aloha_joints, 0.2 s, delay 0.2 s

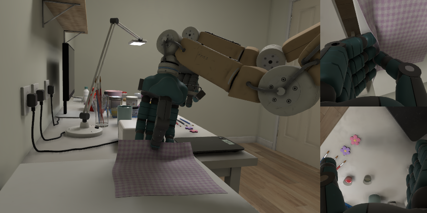R joints 53 15 60 17 -111 -82, 662 -243 161, 0 0 -100, 0 100 0, 156, tips 0 -96 181, 43 93 184, 14 93 184, -14 93 184, -43 93 184. L joints 37 -5 78 -19 -115 -47, 569 190 93, 0 29 -96, -61 76 23, 0, tips 0 14 181, 43 -5 184, 14 -5 184, -14 -5 184, -43 -5 184. Torso joints 538. Camera 251 748 276, 48 -87 -14, -87 -49 5
[0.654, -0.086, 1.367, -0.330, -2.015, -0.813, 0.00, 0.000, 0.014, 0.181, 0.043, -0.005, 0.184, 0.014, -0.005, 0.184, -0.014, -0.005, 0.184, -0.043, -0.005, 0.184, 0.932, 0.255, 1.046, 0.291, -1.934, -1.423, 1.00, 0.000, -0.096, 0.181, 0.043, 0.093, 0.184, 0.014, 0.093, 0.184, -0.014, 0.093, 0.184, -0.043, 0.093, 0.184, 0.538]

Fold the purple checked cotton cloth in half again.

[0.657, -0.085, 1.359, -0.328, -2.011, -0.811, 0.00, 0.000, 0.000, 0.175, 0.043, 0.001, 0.181, 0.014, 0.001, 0.181, -0.014, 0.001, 0.181, -0.043, 0.001, 0.181, 0.932, 0.255, 1.045, 0.291, -1.934, -1.423, 1.00, 0.000, -0.096, 0.181, 0.043, 0.093, 0.184, 0.014, 0.093, 0.184, -0.014, 0.093, 0.184, -0.043, 0.093, 0.184, 0.538]
